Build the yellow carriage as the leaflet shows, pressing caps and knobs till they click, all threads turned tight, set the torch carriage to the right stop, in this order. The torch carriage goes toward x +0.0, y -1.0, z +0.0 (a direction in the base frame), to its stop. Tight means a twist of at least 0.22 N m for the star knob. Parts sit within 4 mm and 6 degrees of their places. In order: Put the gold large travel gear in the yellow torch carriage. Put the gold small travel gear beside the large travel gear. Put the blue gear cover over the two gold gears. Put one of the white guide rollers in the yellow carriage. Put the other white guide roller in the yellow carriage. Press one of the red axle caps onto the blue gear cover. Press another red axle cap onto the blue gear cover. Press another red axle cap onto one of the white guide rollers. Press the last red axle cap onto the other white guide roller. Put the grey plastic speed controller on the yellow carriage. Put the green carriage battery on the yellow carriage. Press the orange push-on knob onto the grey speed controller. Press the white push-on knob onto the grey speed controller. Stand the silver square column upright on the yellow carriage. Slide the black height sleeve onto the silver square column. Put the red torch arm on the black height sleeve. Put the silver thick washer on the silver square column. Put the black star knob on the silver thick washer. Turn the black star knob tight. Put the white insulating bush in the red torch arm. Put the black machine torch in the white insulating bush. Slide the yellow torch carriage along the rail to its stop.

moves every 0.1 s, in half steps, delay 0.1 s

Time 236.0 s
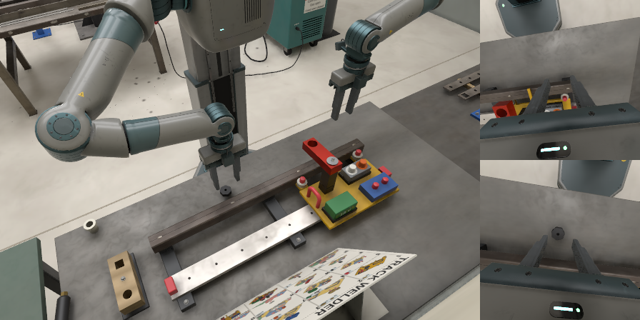C549 R476694393500600500589500546061e400603363 L573666439500600500588500547050e639577488

R494526502
hold
R500500503
hold
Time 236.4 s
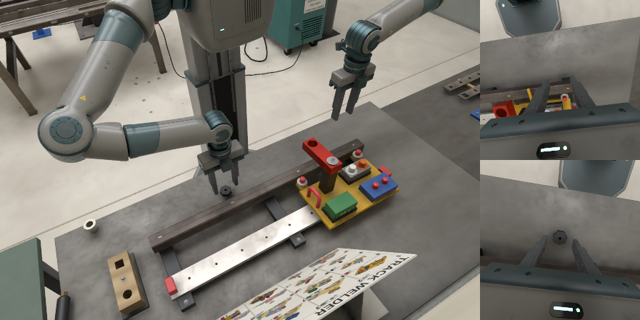C549 R475699393500600500588500547061e399606364 L573666439500600500588500547050e639577488

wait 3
R502498503
hold
R502498503
hold
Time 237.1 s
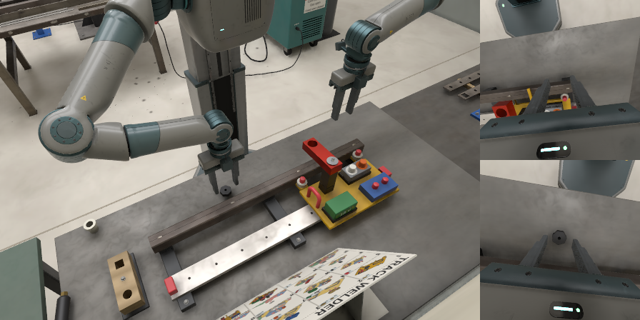C549 R475699393500600500588500547061e399606364 L573666439500600500588500547050e639577488

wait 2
R495512503
R492526503e503506500
R492536503501500502500e504512502
R498534501e506512501
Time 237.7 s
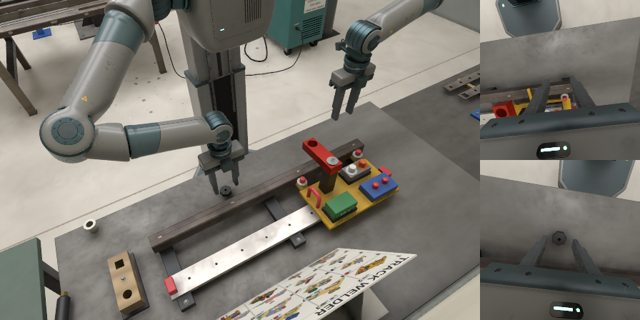C549 R475701393500600500588500547061e400608364 L573666439500600500588500547050e639577488

R498526501
R500516503
hold
hold
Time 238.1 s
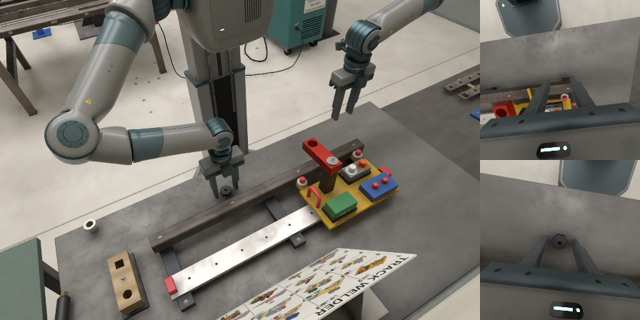C549 R474706393499600501588500547061e400609365 L573666439500600500588500547050e639577488

hold
R498498501499500498460
R498500501499500498460
R498500501500500500460
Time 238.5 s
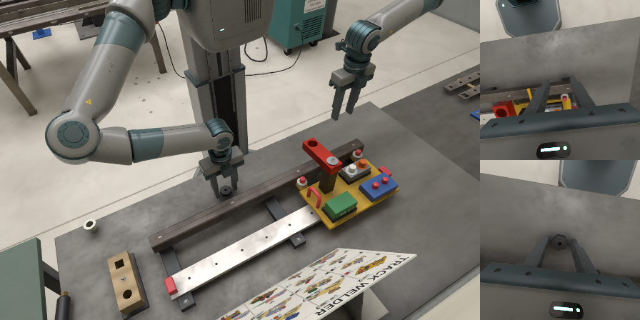C549 R474706393500600500588500547037e400609365 L573666439500600500588500547050e639577488

R500500500500500500490
R500500500500500500490
R500500500500500500490
hold
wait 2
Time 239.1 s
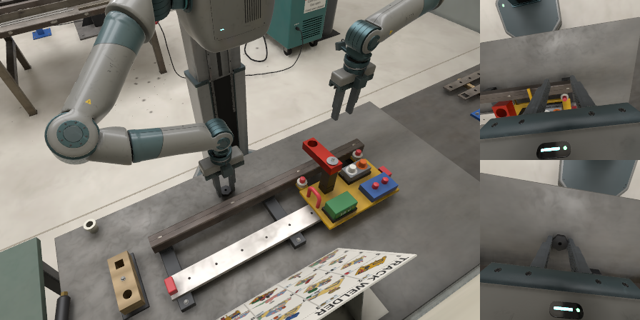C549 R474706393500600500588500547037e400609365 L573666439500600500588500547050e639577488

hold
R500484503
R501466502
R504440502
R511420502
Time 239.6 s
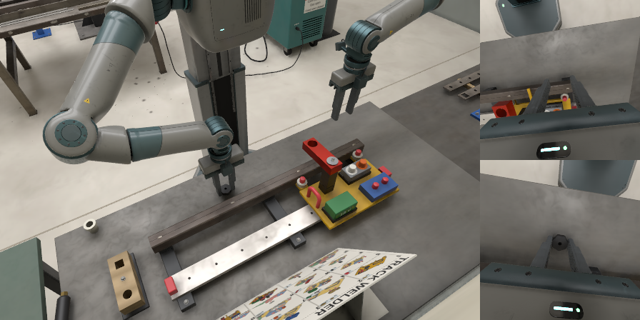C549 R474703393500600500588500547037e400608365 L573666439500600501588500547050e639577488

R529402499
R552394497500502500500
R577402494
R597414492498502501500e601462462
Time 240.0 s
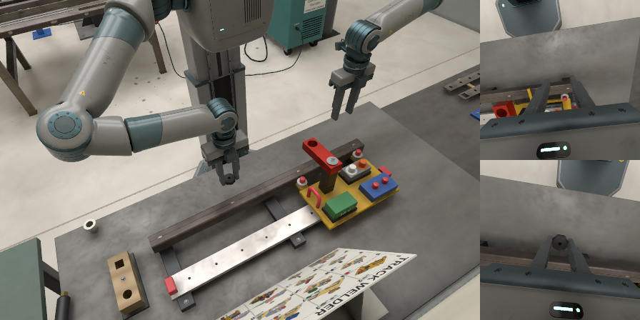C549 R482685392500600500589500546037e406600360 L573666439500600500588500547050e639577488

R609428491
R616436491497502500500
R621440490
R621442490
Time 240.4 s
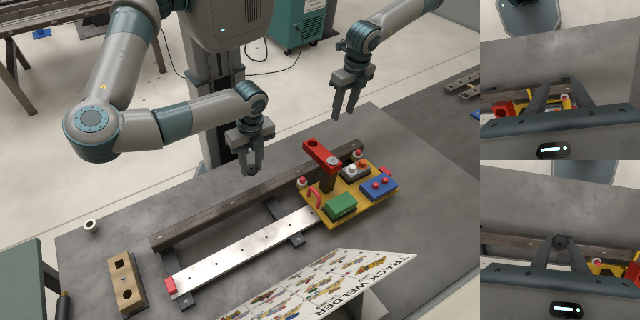C549 R499675391500600499589501545037e421596356 L573666439500600501588500547050e639577488

R621442490499502498500
R621444490
R621442490499502498500
R621444490499502498500
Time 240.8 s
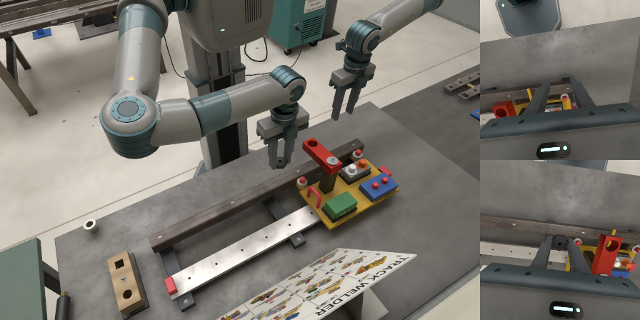C549 R523664389500600499590501544037e446591355 L573666439500600500588500547050e639577488

R621442490
R619444491498502497500
R613448490
R602458491
